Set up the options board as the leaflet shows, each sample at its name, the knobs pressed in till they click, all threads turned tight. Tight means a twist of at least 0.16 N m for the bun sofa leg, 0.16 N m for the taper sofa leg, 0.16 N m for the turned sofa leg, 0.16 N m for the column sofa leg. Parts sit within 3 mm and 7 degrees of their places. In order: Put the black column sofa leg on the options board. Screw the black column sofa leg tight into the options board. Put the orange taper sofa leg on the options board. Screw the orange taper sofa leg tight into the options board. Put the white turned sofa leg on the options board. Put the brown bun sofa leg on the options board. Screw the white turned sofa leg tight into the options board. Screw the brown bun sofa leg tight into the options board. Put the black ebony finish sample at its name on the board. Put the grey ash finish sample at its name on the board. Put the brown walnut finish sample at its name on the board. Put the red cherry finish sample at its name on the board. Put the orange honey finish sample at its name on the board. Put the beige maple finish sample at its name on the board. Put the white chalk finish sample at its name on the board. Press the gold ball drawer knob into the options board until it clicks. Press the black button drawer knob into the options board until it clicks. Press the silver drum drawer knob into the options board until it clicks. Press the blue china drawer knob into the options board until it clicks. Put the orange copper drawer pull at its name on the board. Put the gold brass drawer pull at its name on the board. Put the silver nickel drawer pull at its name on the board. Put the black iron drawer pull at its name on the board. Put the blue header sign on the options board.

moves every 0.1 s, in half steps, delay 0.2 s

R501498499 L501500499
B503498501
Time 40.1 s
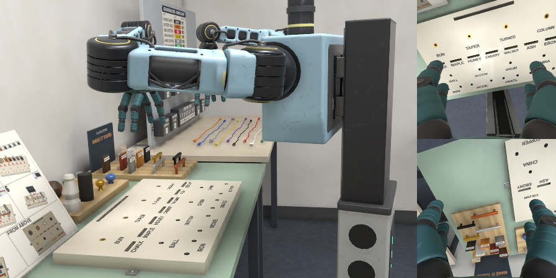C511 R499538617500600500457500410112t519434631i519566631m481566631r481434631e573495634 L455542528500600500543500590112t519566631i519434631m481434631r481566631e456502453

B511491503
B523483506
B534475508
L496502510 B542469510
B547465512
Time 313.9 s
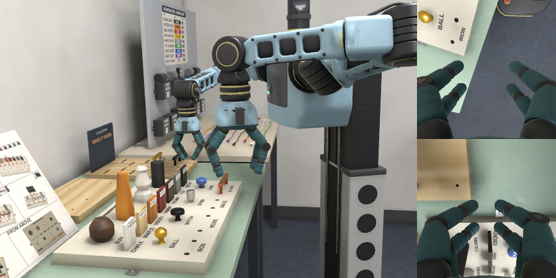C511 R476584618501600499598499480021t519482631i519519631m481519631r481481631e521516680 L512555461500600500599500514060t518538631i519462631m481462631r481538631e584495436

R431506612
R431506612
R431506612
R431506609
R434506604
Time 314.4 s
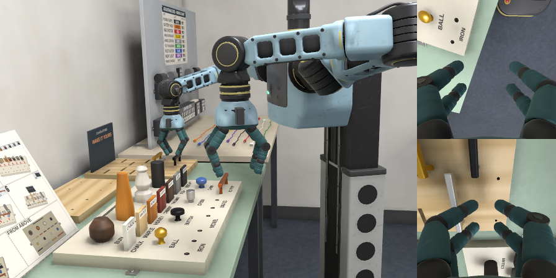C511 R459585644501600499598499479021t519481631i519519631m481519631r481481631e524515681 L512555461500600500599500514060t518538631i519462631m481462631r481538631e584495436

R441506591e477500491
R451508576e472500488
R464506552
R476506532
R487504515
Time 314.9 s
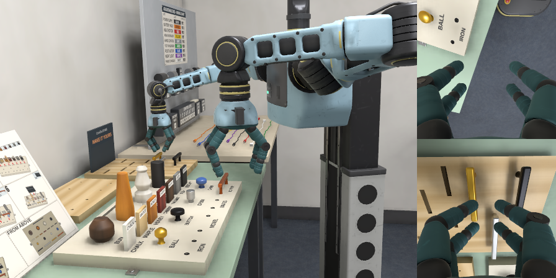C511 R448587663501600499598499479021t519481631i519519631m481519631r481481631e520515680 L512555462500600500599500514060t518538631i519462631m481462631r481538631e584495436

hold
hold
hold
hold
hold
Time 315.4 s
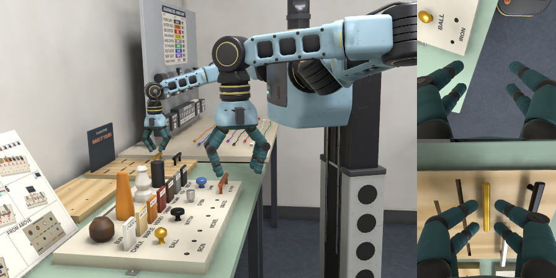C511 R445588666500600500598500479021t519481631i519519631m481519631r481481631e519515679 L512555462500600500599500514060t518538631i519462631m481462631r481538631e584495436

R501498496
hold
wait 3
R501510499
R501520499501500501500
R501528499
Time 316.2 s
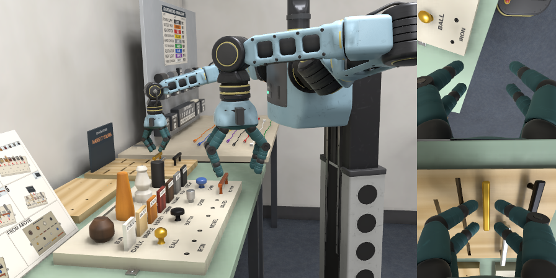C511 R445588665500600500598500479021t519481631i519519631m481519631r481481631e519515679 L512555462500600500599500514060t518538631i519462631m481462631r481538631e584495436

R501530499
R503526500
R501520501
R501510501
hold
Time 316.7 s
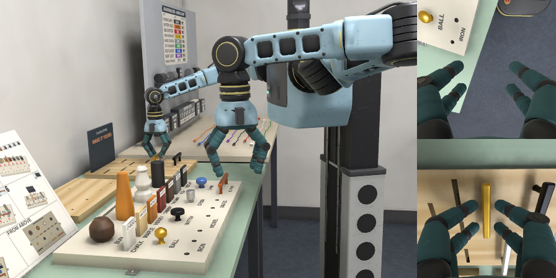C511 R445594665500600500598500479021t519481631i519519631m481519631r481481631e518517678 L512555462500600500599500514060t518538631i519462631m481462631r481538631e584495436

hold
hold
Rt500504500i500495500m500495500r500505500
hold
Rt500504500i500495500r500505500
Rt500504500i500495500m500495500r500505500
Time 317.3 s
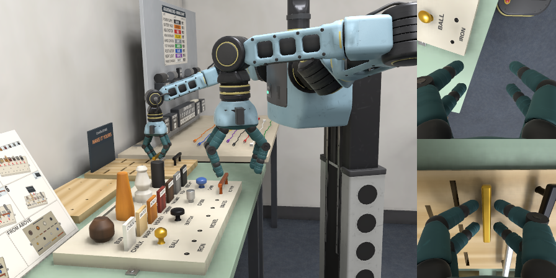C511 R445595665500600500598500479014t519485631i519515631m481515631r481485631e517517678 L512555462500600500599500514060t518538631i519462631m481462631r481538631e584495436

Rt500504500i500495500m500495500r500505500
R501500499t500504500i500495500m500495500r500505500
Rt500504498i500492497m500492497r500508497
Rt500514493i500478488m500478488r500523488
Rt500522487i500466477m500467478r500534477
Rt500523486i500465475m500465475r500536474
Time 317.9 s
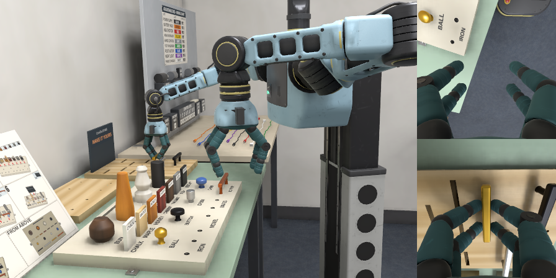C511 R445595665500600500598500479006t519489630i519511631m481511631r481489631e517517678 L512555461500600500599500514060t518538631i519462631m481462631r481538631e584495436

R503494500t500522487m500466476r500535475
R503490500
R501480501
R501470501
R504460493
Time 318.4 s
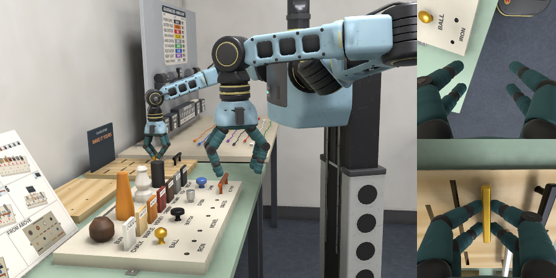C511 R445593665500600500598500479005t519489630i519511631m481511631r481489631e518517678 L512555462500600500599500514060t518538631i519462631m481462631r481538631e584495436

R509450480
R516446456
R525446428
R532448404
R541454387499500499500
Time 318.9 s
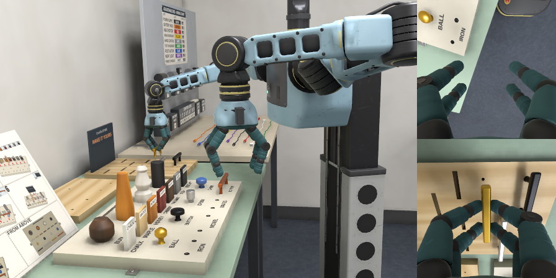C511 R447584659499600501598501479005t519489630i519511631m481511631r481489631e520515680 L512555462500600500599500514060t518538631i519462631m481462631r481538631e584495436

R547458379
R550464373
R551468372
R554474372e462496481
R557478372497500497500
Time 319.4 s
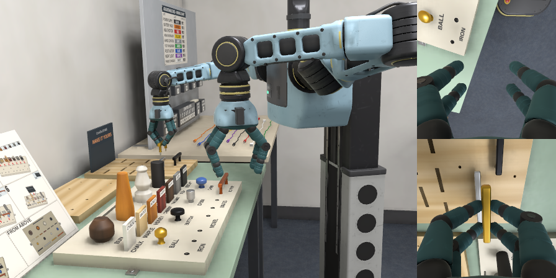C511 R458575631499600501598501479005t519489630i519511631m481511631r481489631e518514679 L512555461500600500599500514060t518538631i519462631m481462631r481538631e584495436

R557482372
R558486373
R560490372
R560496372
R561500373497498497500
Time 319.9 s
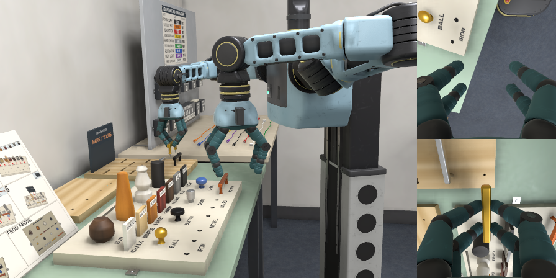C511 R469571603500600500598500479005t519489630i519511631m481511631r481489631e507514672 L512555461500600500599500514060t518538631i519462631m481462631r481538631e584495436

R561504373e426510421
R562508375e428508411
R562514375499500499500t500521489
R562520375
R562526375497500497500
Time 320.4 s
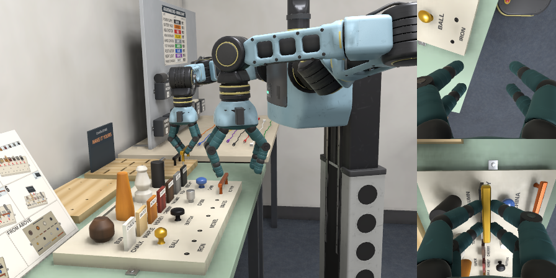C511 R481573579501600500598499480005t519489630i519511631m481511631r481489631e491517655 L512555461500600500599500514060t518538631i519462631m481462631r481538631e584495436

R561532376
R558538379
R557544383
R551544392
R544542407
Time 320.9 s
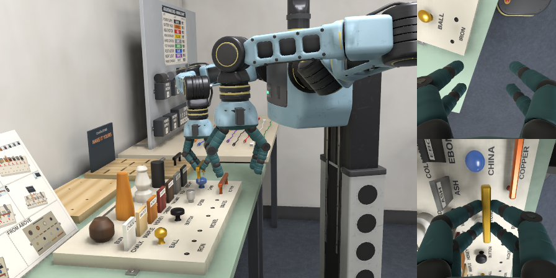C511 R493580552502600500598498480005t519489630i519511631m481511631r481489631e482523628 L512555461500600500599500514060t518538631i519462631m481462631r481538631e584495436

R533536431
R523528455
R513518476
R506510489
R504504496
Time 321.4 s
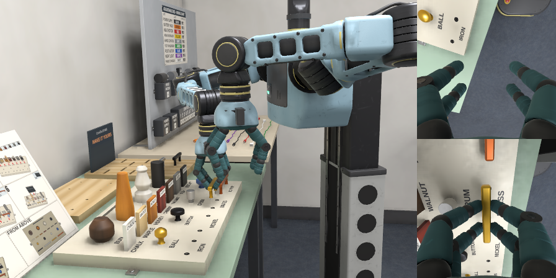C511 R499588538502600499598498480005t519489630i519511631m481511631r481489631e482527613 L512555461500600500599500514060t518538631i519462631m481462631r481538631e584495436

hold
hold
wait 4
R501500504
hold
hold
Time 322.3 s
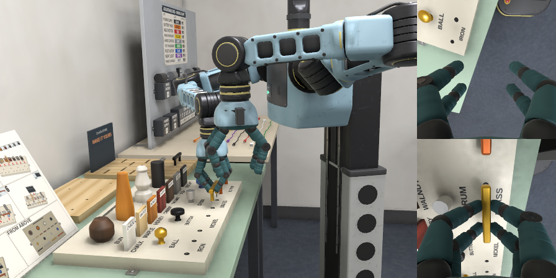C511 R500588537502600499598498480005t519489630i519511631m481511631r481489631e482528612 L512555461500600500599500514060t518538631i519462631m481462631r481538631e584495436

R501498504
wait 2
R501500501
R503504500501502501500
R503508500
R503510503
R503512503
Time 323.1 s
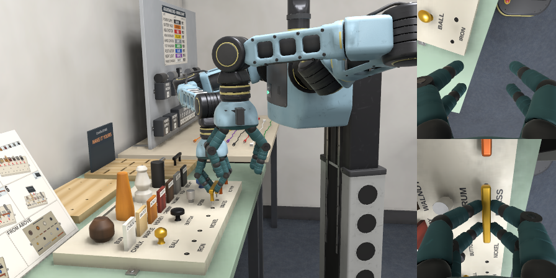C511 R500589537502600499598498479005t519489630i519511631m481511631r481489631e483528612 L512555461500600500599500514060t518538631i519462631m481462631r481538631e584495436

R503514503
R501514501
R501514501
R501512501
R501510501
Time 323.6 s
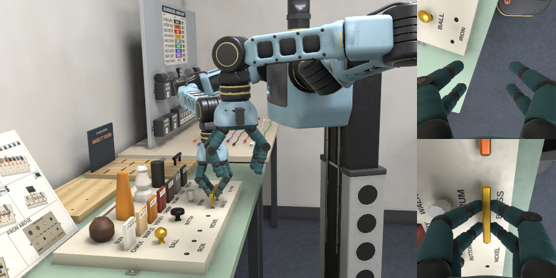C511 R500592537502600500598498479005t519489630i519511631m481511631r481489631e483530612 L512555461500600500599500514060t518538631i519462631m481462631r481538631e584495436

hold
hold
hold
Rt500511496i500481490m500481490r500520490
Rt500501500i500501500m500501500r500501500
Rt500498500i500502500m500502500r500498500
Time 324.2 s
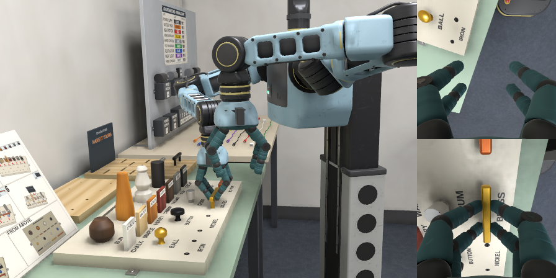C511 R500593537501600500598498479005t519489630i519511631m481511631r481489631e483530612 L512555461500600500599500514060t518538631i519462631m481462631r481538631e584495436

Rt500496500i500504500m500503500r500496500
R501496504t500494500i500506500m500505500r500493500
R501490504t500493501i500506500m500506500r500493500
R501482501t500497501i500504500m500504500r500496500
R500474503
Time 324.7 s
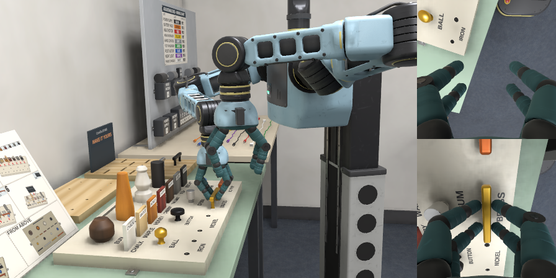C511 R500593537502600500598498479017t519484630i519516631m481516631r481484631e483530612 L512555461500600500599500514060t518538631i519462631m481462631r481538631e584495436

R500466511
R495462527
R487466555t500499500
R479472582
R475484609
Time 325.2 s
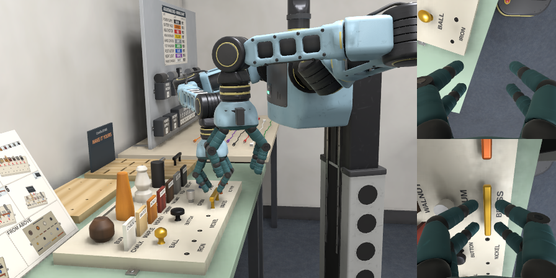C511 R499587540501600499598499479021t519482631i519519631m481519631r481481631e482527616 L512555461500600500599500514060t518538631i519462631m481462631r481538631e584495436

R474494626
R476502635e531480635
R478504638e545480635
R484506638503502500500e558478634
R487508638e573482630
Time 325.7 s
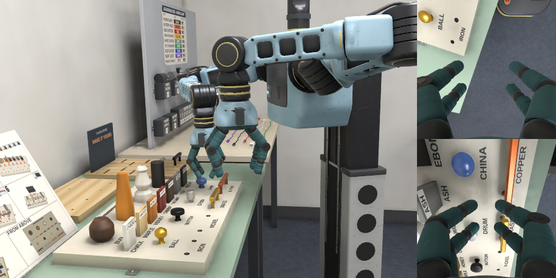C511 R493584564501600499598499479022t519481631i519519631m481519631r481481631e486523644 L512555461500600500599500514060t518538631i519462631m481462631r481538631e584495436

R491508640e589480626
R493506641e602476616
R495504641501500501500e616472608
R498502641
R502502640501502501500
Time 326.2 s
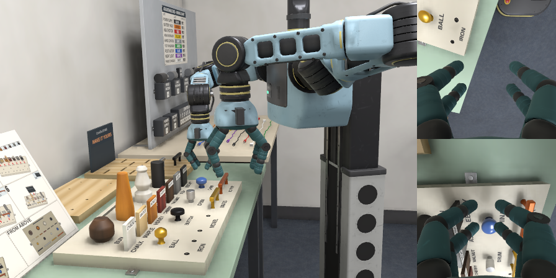C511 R491586594501600499598499478022t519481631i519519631m481519631r481481631e506518671 L512555461500600500599500514060t518538631i519462631m481462631r481538631e584495436

R505498640
R511496640
R514492640
R518486639
R519482637
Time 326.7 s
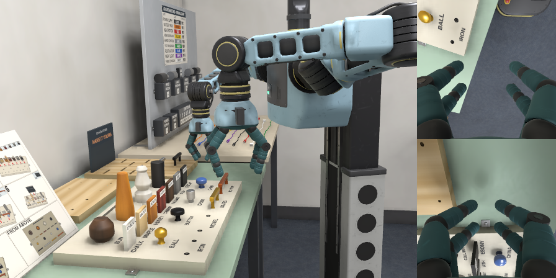C511 R491586623500600499597499477022t519481631i519519631m481519631r481481631e538512685 L512555461500600500599500514060t518538631i519462631m481462631r481538631e584496436

R522476635e627476496
R527474628503502500500e616484487
R528472612
R526474592
R519478568
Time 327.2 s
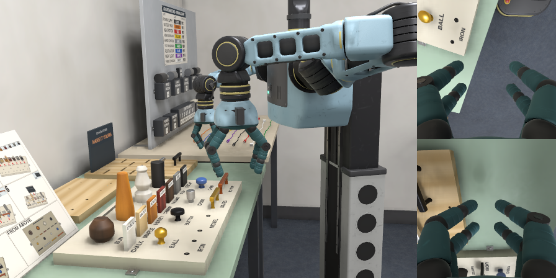C511 R495581652500600499597500477022t519481631i519519631m481519631r481481631e564507684 L512555461500600500599500514060t518538631i519462631m481462631r481538631e583495436

R514484545
R508492523
hold
hold
hold
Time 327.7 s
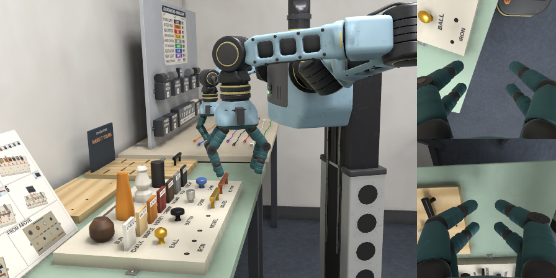C511 R499577664500600500597500476022t519481631i519519631m481519631r481481631e571506682 L512555461500600500599500514060t518538631i519462631m481462631r481538631e583495436

hold
hold
hold
R500500497
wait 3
B501500501
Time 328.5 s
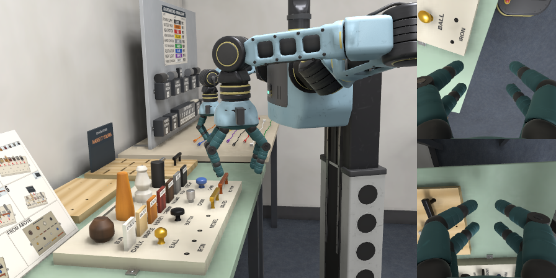C511 R499577664500600500597500476022t519481631i519519631m481519631r481481631e571506682 L512555461500600500599500514060t518538631i519462631m481462631r481538631e583495436

B506504510
B516510527
B527517544
B535522556
B538524561
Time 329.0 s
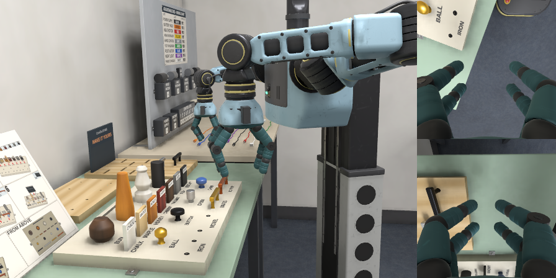C511 R487578654500600499599500483022t519481631i519519631m481519631r481481631e557506677 L515554454500600500598500521060t518538631i519462631m481462631r481538631e587495432

B537523559
B531519550
B521513535
B509506516
R506500509
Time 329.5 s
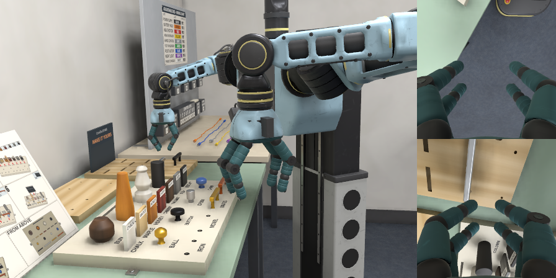C511 R454577620501600501600499503022t519481631i519519631m481519631r481481631e520506658 L520556428500600501592499539060t518538631i519462631m481462631r481538631e597495423

hold
hold
hold
hold
hold
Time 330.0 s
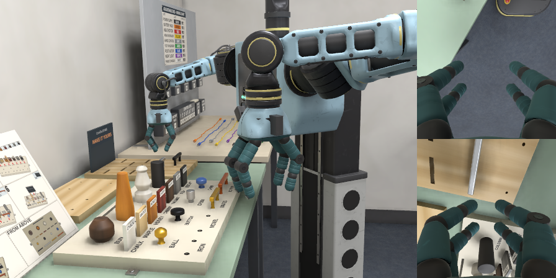C511 R454578620500600500600500503022t519481631i519519631m481519631r481481631e519506657 L521555429500600500592500540060t518538631i519462631m481462631r481538631e597495423

hold
hold
R500502508500502500500
R497506514500504500500
R494512531500510500500
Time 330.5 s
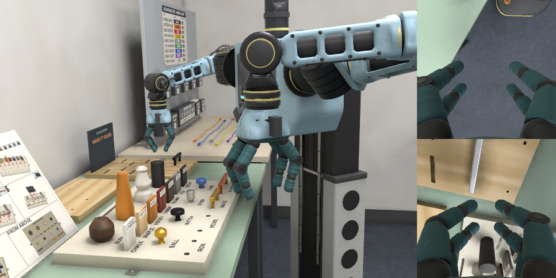C511 R454578620500600500600500503022t519481631i519519631m481519631r481481631e519506657 L521555429500600500592500540060t518538631i519462631m481462631r481538631e597495423

R492518547500516500500
R489522564500524500500
R488526571500528500500
R488530568501526501500e506506500
R487532558501522501500
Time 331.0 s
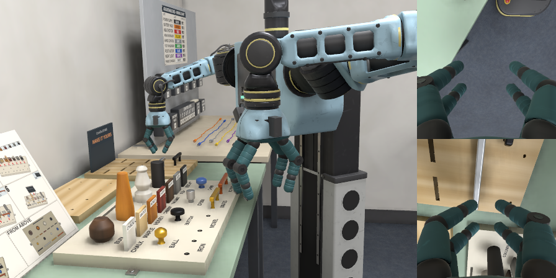C511 R452582631501600500599499490022t519481631i519519631m481519631r481481631e520505657 L521555429500600500592500540060t518538631i519462631m481462631r481538631e597495423

R490528538501514501500
R494522523
R498514510
hold
hold
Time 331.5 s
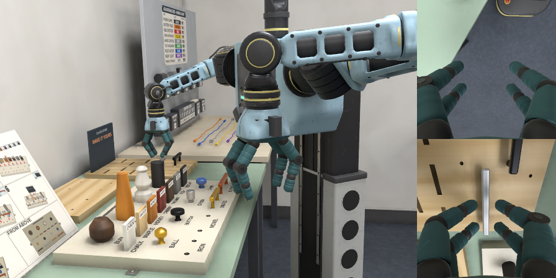C511 R450587639500600500598500480022t519481631i519519631m481519631r481481631e519506657 L521555429500600500592500540060t518538631i519462631m481462631r481538631e597496423

hold
R501508499
R500520497500502500500
R500528497
R501532499
R501528499
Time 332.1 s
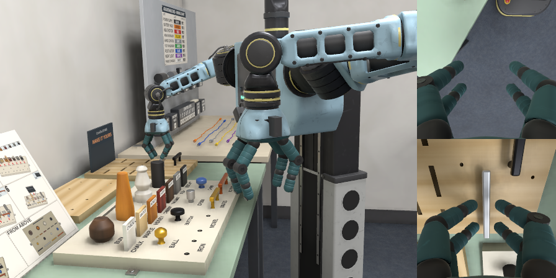C511 R450590639500600500598500479022t519481631i519519631m481519631r481481631e518506657 L521555429500600500592500540060t518538631i519462631m481462631r481538631e597496423

R503520500
R500510500
R500504500
hold
hold
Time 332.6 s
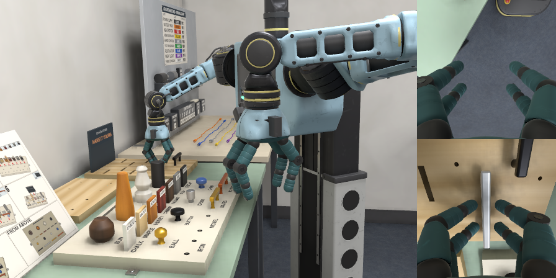C511 R450594639500600500598500479022t519481631i519519631m481519631r481481631e516506657 L521555429500600500592500540060t518538631i519462631m481462631r481538631e597496423

hold
Rt500505500i500495500m500495500r500505500
hold
Rt500505500i500495500m500495500r500505500
Rt500505500i500495500m500495500r500505500
Rt500505500i500495500m500495500r500505500
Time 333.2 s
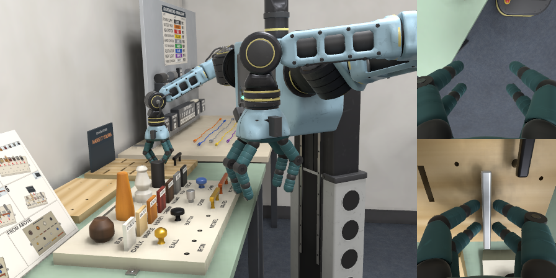C511 R450595639500600500598500479013t519485631i519515631m481515631r481486631e516506657 L521555429500600500592500540060t518538631i519462631m481462631r481538631e597496423

Rt500505500i500495500m500495500r500505500
Rt500505498i500492497m500492497r500508497
Rt500514492i500477488m500478488r500523488
Rt500523486i500466477m500466477r500534477
Rt500524486i500464475m500465475r500536475
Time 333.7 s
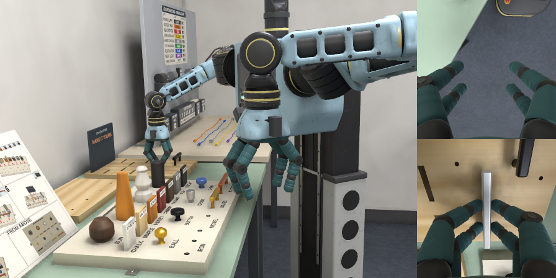C511 R450595639500600500598500479007t519489631i519512631m481512631r481489631e516506657 L521555429500600500592500540060t518538631i519462631m481462631r481538631e597496423

R503496500r500535475
R503490500t500523487
R501480499
R501470499
R501458496e520500500
R502446490e518504499
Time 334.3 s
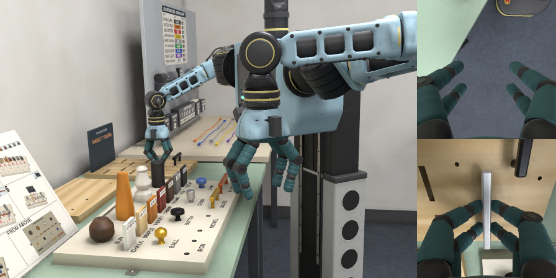C511 R450593638500600500598500479005t519490630i519511631m481511631r481490631e517506657 L521555429500600500592500540060t518538631i519462631m481462631r481538631e597496423

R499434470
R499426445
R500424417
R500428394
R503438380
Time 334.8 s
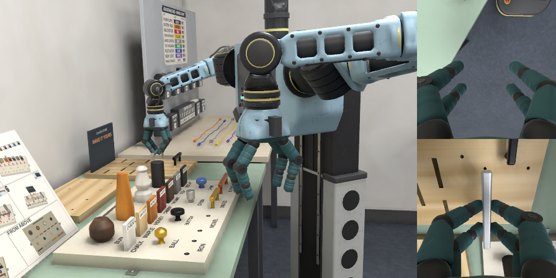C511 R450580632500600500598500479005t519490630i519511631m481511631r481490631e519506657 L521555429500600500592500540060t518538631i519462631m481462631r481538631e597496423

R507448370e431514498
R509458366
R513464364499498499500
R517472363
R522478362
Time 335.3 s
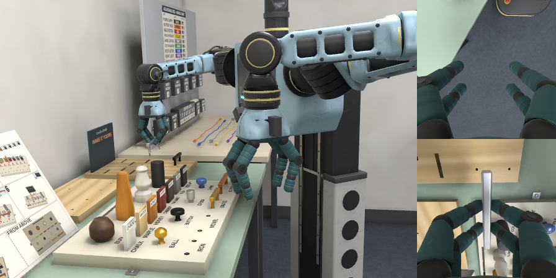C511 R450568606500600501598500479005t519490630i519511631m481511631r481490631e505508657 L521555429500600500592500540060t518538631i519462631m481462631r481538631e597495423

R527484362
R531488360
R536492362496500499500
R540498363
R544504365497500497500e378514392
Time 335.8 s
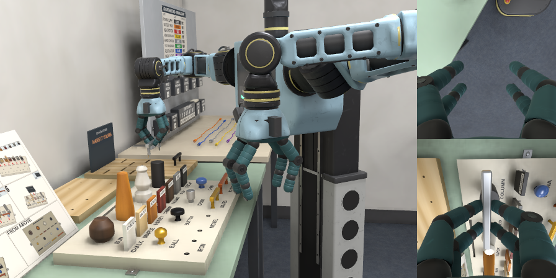C511 R456564574501600501598500480005t519490630i519511631m481511631r481490631e478510646 L521555429500600500592500540060t518538631i519462631m481462631r481538631e597495423

R548510366
R553516368
R558520371
R562528375
R565534378
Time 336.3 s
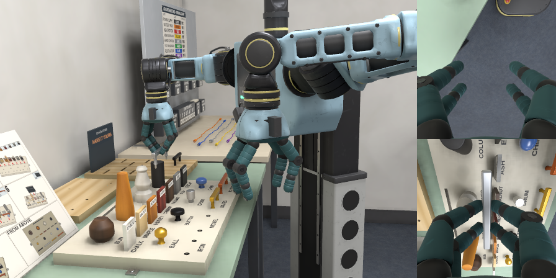C511 R466566545502600501598499480005t519490630i519511631m481511631r481490631e454514620 L521555428500600500592500540060t518538631i519462631m481462631r481538631e597495423

R568540383496500499500
R571546386
R574552392e496530364
R576560398e507532370
R572560410
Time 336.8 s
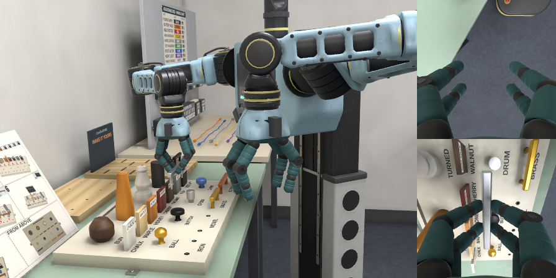C511 R480575520502600500598498479005t519490630i519511631m481511631r481490631e447521589 L521555428500600500592500540060t518538631i519462631m481462631r481538631e597495423

R563558427t500522488i500465475
R547548448
R533536468
R520524483
R510514493
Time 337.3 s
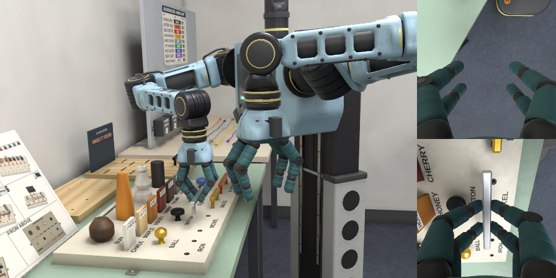C511 R491586505502600500598498479005t519490630i519511631m481511631r481490631e451527570 L521555428500600500592500540060t518538631i519462631m481462631r481538631e597496423

hold
hold
hold
hold
hold
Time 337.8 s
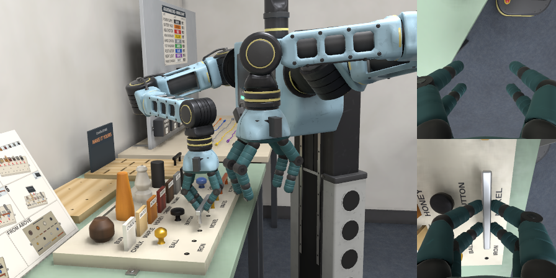C511 R493588503502600499598498480005t519490630i519511631m481511631r481490631e452528569 L521555428500600500592500540060t518538631i519462631m481462631r481538631e597496423

hold
R501498504
R503498506
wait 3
R500500500500498500500
R500504500
R500508500
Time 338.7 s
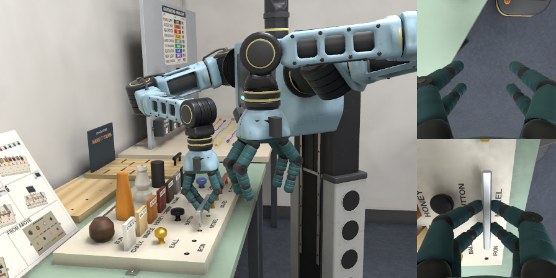C511 R493588504502600499598498480005t519490630i519511631m481511631r481490631e451528569 L521555428500600500592500540060t518538631i519462631m481462631r481538631e597496423

R500510503
R500510503500500503500
R500512503
R501514501
R501514501
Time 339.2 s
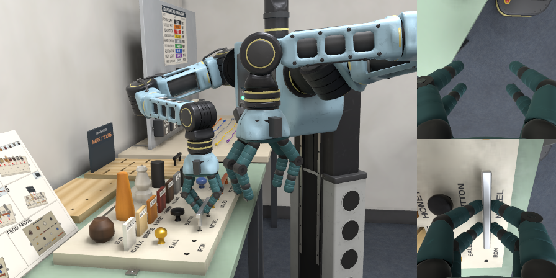C511 R493591503501600499598499480005t519490630i519511631m481511631r481490631e452529569 L521555428500600500592500540060t518538631i519462631m481462631r481538631e597496423

R503512503
R503508503
hold
R501502501
hold
